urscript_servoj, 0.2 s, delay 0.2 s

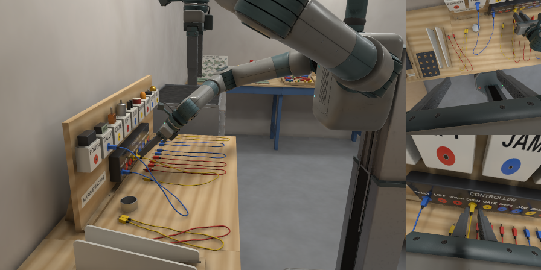R joints 73 26 -96 94 27 -68 85, 777 -94 99, 71 0 -71, 0 -100 0, 24. L joints 116 44 -88 107 -66 103 -114, 532 229 456, 0 0 -100, 0 -100 0, 128. Torso joints 785. Base. Camera 439 1114 583, 8 -95 -31, -100 -8 1
servoj([1.2750, 0.4477, -1.6678, 1.6423, 0.4791, -1.1911, 1.4817]) # right
rq_move(208) # right
servoj([2.0264, 0.7652, -1.5367, 1.8658, -1.1482, 1.8012, -1.9848]) # left
rq_move(0) # left
set_torso([0.785])
set_base([0.000, 0.000, 0.0000])

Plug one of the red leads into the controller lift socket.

servoj([1.2939, 0.6650, -1.6737, 1.8997, 0.4694, -1.2374, 1.5030]) # right
servoj([2.0275, 0.7646, -1.5363, 1.8640, -1.1476, 1.8025, -1.9856]) # left
set_base([0.000, 0.000, 0.0001])
